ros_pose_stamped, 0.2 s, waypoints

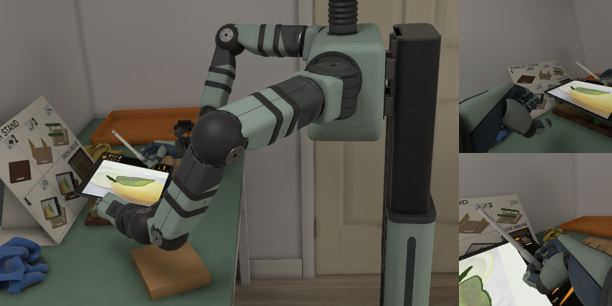R 613 -102 86, 70 55 -46, 66 -73 14, 3, tips 15 28 91, 16 48 91, 5 38 53, -9 36 47. L 543 240 114, 26 -75 -61, -85 11 -51, 33, tips 13 -16 104, 18 -61 105, 3 -62 105, -11 -62 102. Base. Camera 47 1297 688, 20 -91 -37, -98 -19 -6
right_pose: {position: {x: 0.6126, y: -0.1017, z: 0.0859}, orientation: {x: -0.782, y: -0.341, z: -0.505, w: 0.129}}
right_gripper: {position: 0.0027}
right_thumb: {thumb_x: 0.0154, thumb_y: 0.0277, thumb_z: 0.0906}
right_index: {index_x: 0.0155, index_y: 0.0485, index_z: 0.0913}
right_middle: {middle_x: 0.0053, middle_y: 0.0375, middle_z: 0.0529}
right_ring: {ring_x: -0.0086, ring_y: 0.0358, ring_z: 0.0473}
left_pose: {position: {x: 0.5425, y: 0.2402, z: 0.1143}, orientation: {x: 0.511, y: -0.736, z: 0.428, w: 0.119}}
left_gripper: {position: 0.0327}
left_thumb: {thumb_x: 0.0127, thumb_y: -0.0163, thumb_z: 0.1039}
left_index: {index_x: 0.0176, index_y: -0.0615, index_z: 0.1054}
left_middle: {middle_x: 0.0030, middle_y: -0.0617, middle_z: 0.1054}
left_ring: {ring_x: -0.0105, ring_y: -0.0621, ring_z: 0.1019}
base: {forward: 0.0000, left: 0.0000, turn_left: 0.000}

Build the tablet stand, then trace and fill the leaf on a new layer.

right_pose: {position: {x: 0.6116, y: -0.1008, z: 0.0922}, orientation: {x: -0.782, y: -0.341, z: -0.505, w: 0.129}}
right_gripper: {position: 0.0000}
right_thumb: {thumb_x: 0.0165, thumb_y: 0.0353, thumb_z: 0.0873}
right_index: {index_x: 0.0164, index_y: 0.0432, index_z: 0.0889}
right_middle: {middle_x: 0.0053, middle_y: 0.0376, middle_z: 0.0529}
right_ring: {ring_x: -0.0086, ring_y: 0.0358, ring_z: 0.0472}
left_pose: {position: {x: 0.5424, y: 0.2400, z: 0.1144}, orientation: {x: 0.511, y: -0.736, z: 0.427, w: 0.119}}
left_gripper: {position: 0.0326}
left_thumb: {thumb_x: 0.0126, thumb_y: -0.0164, thumb_z: 0.1039}
